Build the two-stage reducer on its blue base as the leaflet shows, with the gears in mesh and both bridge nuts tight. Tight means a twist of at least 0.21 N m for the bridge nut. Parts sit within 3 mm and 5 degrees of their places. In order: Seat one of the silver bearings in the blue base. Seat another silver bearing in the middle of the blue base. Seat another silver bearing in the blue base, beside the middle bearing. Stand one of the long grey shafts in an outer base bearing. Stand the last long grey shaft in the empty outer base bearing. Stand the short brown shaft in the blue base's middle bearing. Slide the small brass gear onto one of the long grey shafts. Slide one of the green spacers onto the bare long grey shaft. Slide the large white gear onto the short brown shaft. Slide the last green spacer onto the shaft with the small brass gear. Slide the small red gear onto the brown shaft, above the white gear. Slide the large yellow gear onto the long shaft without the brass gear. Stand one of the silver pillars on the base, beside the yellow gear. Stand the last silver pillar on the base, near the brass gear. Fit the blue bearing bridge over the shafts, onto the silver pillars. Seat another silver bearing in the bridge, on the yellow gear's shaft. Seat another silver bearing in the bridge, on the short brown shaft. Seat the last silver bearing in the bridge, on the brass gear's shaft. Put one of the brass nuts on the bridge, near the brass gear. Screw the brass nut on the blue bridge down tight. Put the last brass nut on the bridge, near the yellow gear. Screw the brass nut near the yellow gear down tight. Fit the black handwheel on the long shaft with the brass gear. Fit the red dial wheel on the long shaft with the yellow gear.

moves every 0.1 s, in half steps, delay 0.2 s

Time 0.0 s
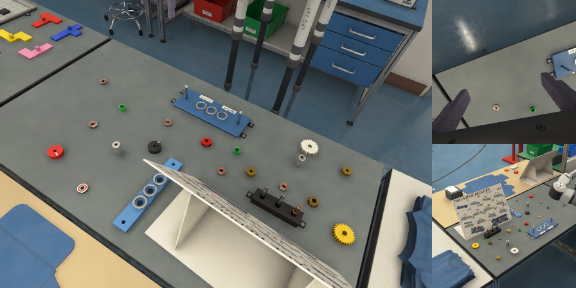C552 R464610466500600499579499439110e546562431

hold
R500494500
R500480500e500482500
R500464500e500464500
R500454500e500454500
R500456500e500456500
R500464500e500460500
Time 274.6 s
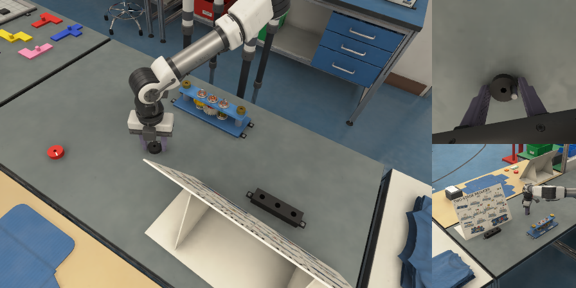C552 R471664370500600500600500498039e539571418

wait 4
R502476502500498500500
R512454508500492500500
R536440525500480500500
R563440543502466500500
R577442551502456502500
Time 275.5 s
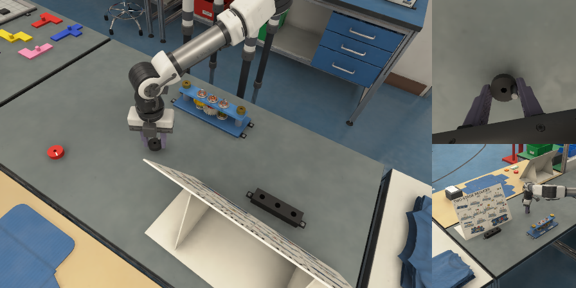C552 R471661370500600499600500499039e540568419

R580448554502450502500
R582454556502446500500
R582460556502444500500
R584466557502446500500e569478581
R589474558502448500500e572498586
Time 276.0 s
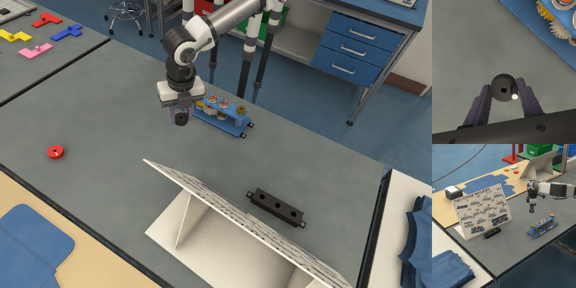C552 R489646382500600499593500535039e559553434

R591486558500452500500e565494592
R586494557500460500500e557502592
R565504545502474500500e546524570
R541510530502486500500e530524544
R520508514
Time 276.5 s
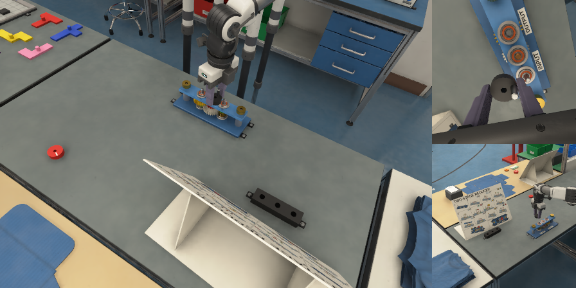C552 R513639398500600499566501575039e577550459

R507504503500498500500
hold
R500500500
hold
R500502500
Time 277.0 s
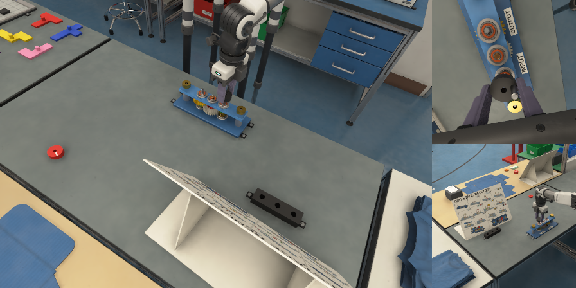C552 R521640403500600500559500581039e581553465

R500504502
R498504502500498500500
R498504502
hold
R500502502
R500504500
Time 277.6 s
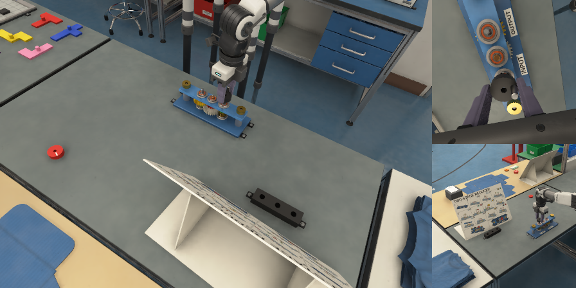C552 R521641404500600500558500582039e581553465

R500508500
R500510500
R500512500
R500512500
R500510500
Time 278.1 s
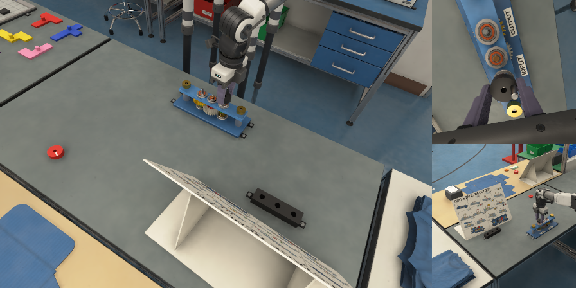C552 R521643404500600500558500582039e581554464

R500510500
R502510500
R502510500
R500510500
hold
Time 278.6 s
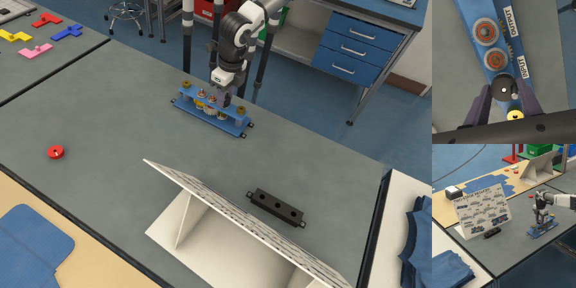C552 R521646404500600500558500581039e581556464

hold
R500500500
hold
hold
hold
R500500500500500500511
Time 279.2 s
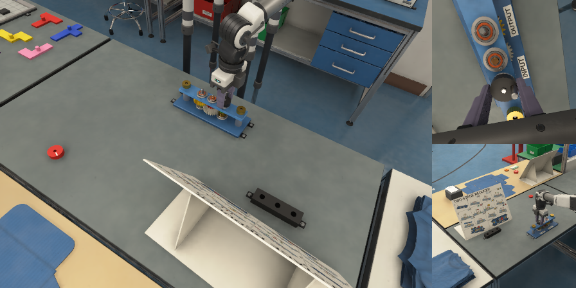C552 R521646404500600500558500582039e581556463

hold
hold
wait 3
R500492500
R500470500
R493442497
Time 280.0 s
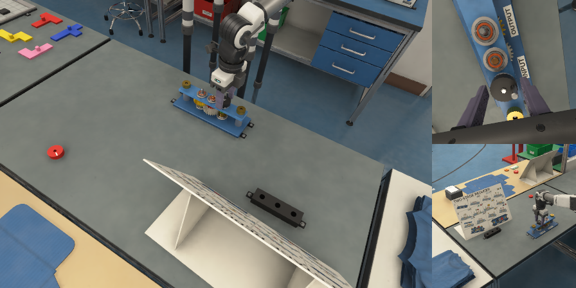C552 R521646404500600500558500582050e581556463

R477410491
R455400483500500500514e482468484
R424416472e470492447
R400446463e458518413
R384474456e442520396
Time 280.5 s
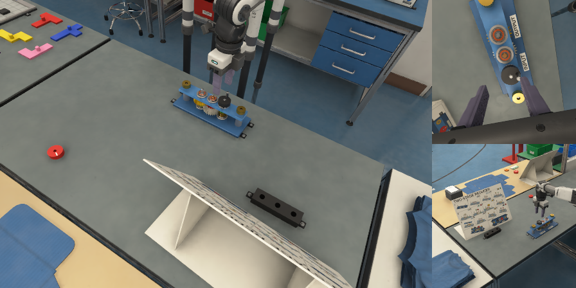C552 R516628402500600499558501582050e579548463

R379494455
R377504455
R379512455500500500500
R379522455
R382532457
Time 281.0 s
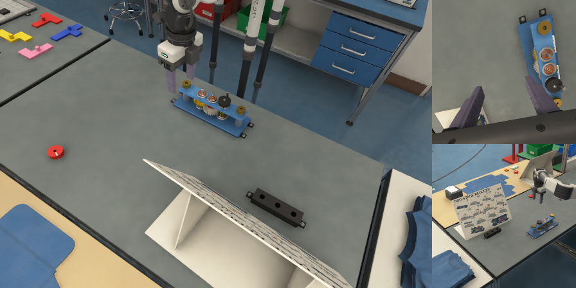C552 R489621392500600500558500582064e561551438

R384540456
R386546456
R388550457
R388552457
R388554457
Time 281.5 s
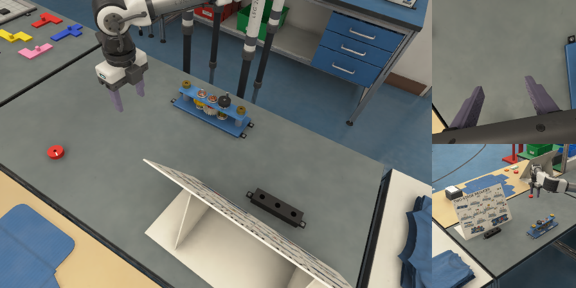C552 R457629380500600500558500582064e533558417

R388554457
R388554457
R390554457
R392554456
R408554463
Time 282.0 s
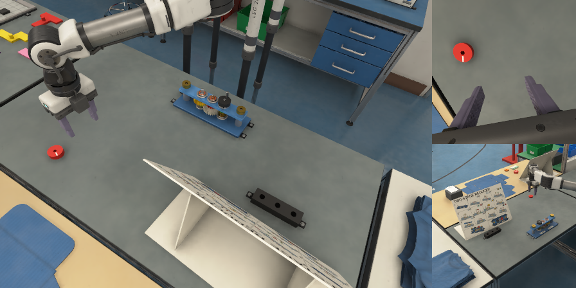C552 R423644367500600500558499582064e501570409

R444554478498500500500
R479544488
R496524493
hold
hold
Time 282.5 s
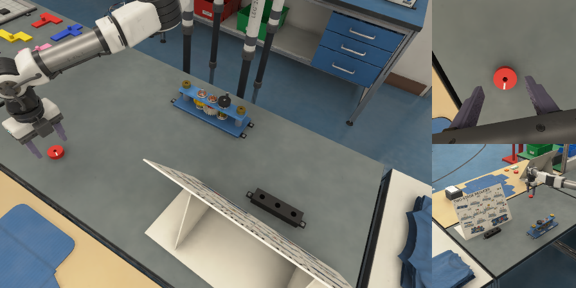C552 R404656360500600501558499582064e474582413

R501508504500474500488
R502516508500452500500
R501526506500462500500
R501530504500482500500
R500522502500494500500
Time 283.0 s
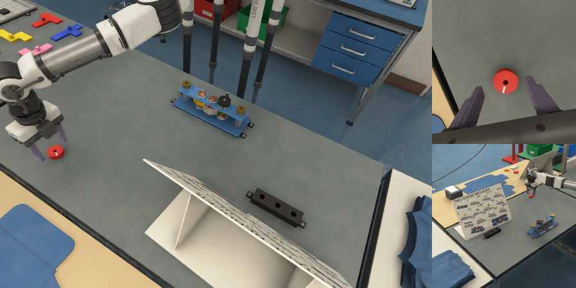C552 R404659360500600500542500591064e474583413

R500510500500498500460
R500502500500500500460
R500500500500500500461
hold
hold
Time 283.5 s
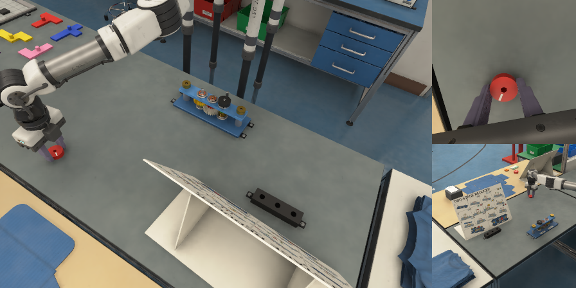C552 R404664361500600500534500594038e474585414

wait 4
R505476503500498500500
R514454509500492500500
R548448524500478500500
R581456541502466500500
R597462550502456502500
R598466554502450502500
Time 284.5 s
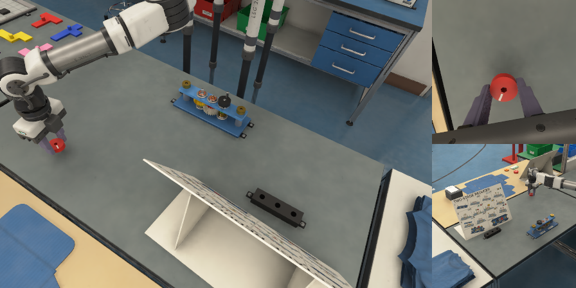C552 R406658362500600499530501595038e483579411

R598470552502444500500
R595472551504442499500
R595472551504440499500
R593472549502438500500
R593472549502438498500
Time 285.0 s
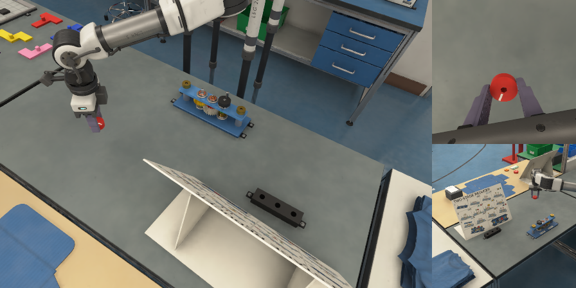C552 R434648377499600499480501598038e515567411

R593476549502438500500
R593480549502436500500
R595482549502436500500
R595486551502440500500
R598492552502442500500
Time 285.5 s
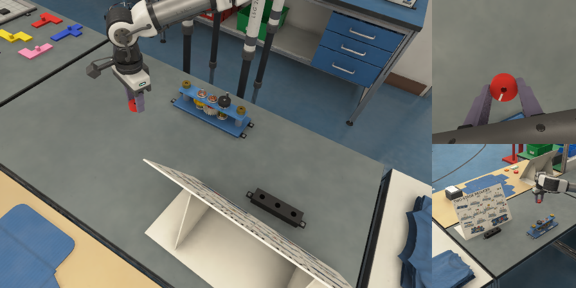C552 R459641390500600499429500571038e540555421

R600496552502444500500e592500574
R602498551502448500500e590508581
R602500551502452500500e582496590
R598500552500460500500e575500596
R575506541500472500500e562526576
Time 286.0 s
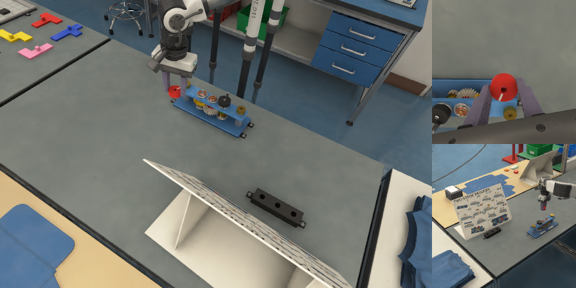C552 R486639405499600500403499524038e564551441

R548510524502484498500e539530545
R523510511502494498500e515512519
R507504503
hold
hold
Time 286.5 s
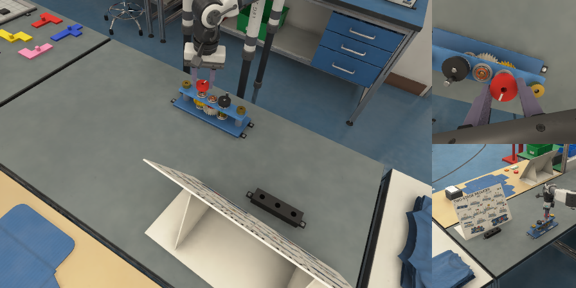C552 R503640414500600500400500501038e577554458

hold
R498504502
R498508502
R500510502
R500510500
R500510500
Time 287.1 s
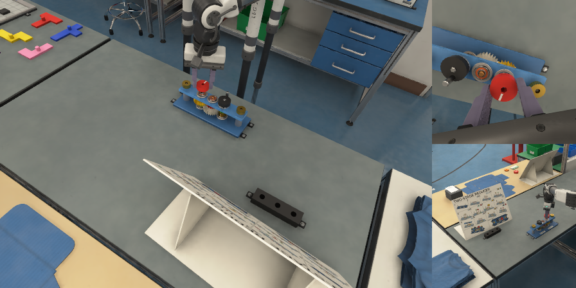C552 R503641414500600500400500501038e577554457

R500510500
R500510500
R500510500
R500510500
R500512500
